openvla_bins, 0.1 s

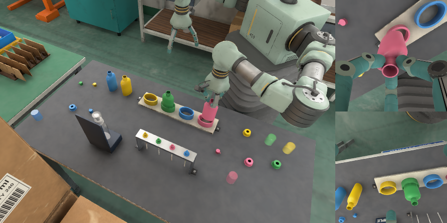R 57 -333 1031, -1 62 79, 39 73 -57, 142, tips 0 -82 147, 71 41 147, -71 41 147. L 185 -43 889, -2 62 78, -85 -42 32, 18, tips 0 16 146, 15 -9 146, -15 -8 146. Base. Camera 861, 1 -62 -79

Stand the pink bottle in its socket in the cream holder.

128 128 128 128 128 128 255 128 128 128 128 128 128 128 128 128 127 128 131 128 129 126 4 128 127 128 128 128 128 128 128 127 128 128 128
